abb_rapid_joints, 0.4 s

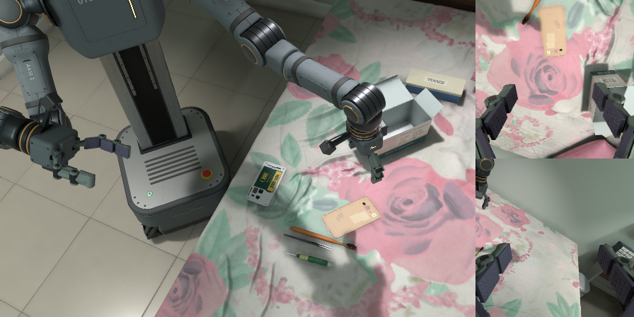R joints 38 4 107 56 -74 -56, 634 -59 560, 63 76 -13, 71 -50 50, 106. L joints 63 22 40 2 -102 72, 634 463 279, -1 15 -99, -100 -2 1, 96. Torso joints 554. Camera 1153 73 1204, -57 10 -82, 32 94 -11
T_ROB_R: MoveAbsJ [38.5,4.2,106.9,55.9,-74.1,-56.3], vmax, fine, tool0;
T_ROB_R: g_MoveTo 106.0;
T_ROB_L: MoveAbsJ [63.0,22.0,39.6,1.7,-101.8,71.7], vmax, fine, tool0;
T_ROB_L: g_MoveTo 96.2;
Set_torso [554.2];

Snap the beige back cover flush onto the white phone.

T_ROB_L: MoveAbsJ [62.9,22.3,38.4,2.1,-100.6,76.3], vmax, fine, tool0;
